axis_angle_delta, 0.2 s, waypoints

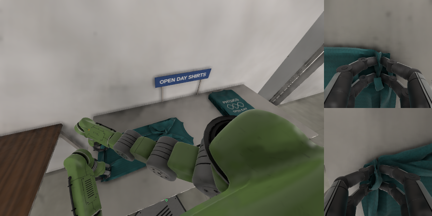R 599 102 817, 0 0 -100, -25 -97 0, 3, tips 18 -10 144, 18 9 143, -18 7 143, -18 -8 143. L 425 143 816, -1 -5 -100, 26 96 -5, 1, tips 18 10 144, 18 -8 143, -18 -9 143, -18 9 143. Base. Head -34 46. Camera 99 -44 1548, 57 -40 -72, -57 -82 0

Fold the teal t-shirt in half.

right position: -0.1 -0.2 -0.2; rotation: 0.41 0.75 -0.52 0.4; gripper: 0.0; thumb: 0.0 2.8 -1.7; index: 0.0 -3.7 -2.6; middle: 0.0 -3.7 -2.7; ring: 0.0 3.8 -2.7
left position: -0.1 -0.2 -0.2; rotation: -0.27 0.95 0.14 0.2; gripper: 0.0; thumb: 0.0 -2.7 -1.7; index: 0.0 3.6 -2.6; middle: 0.0 3.9 -2.8; ring: 0.0 -3.9 -2.8
base: 0.0 0.0 0.0
head: 0.3 0.6
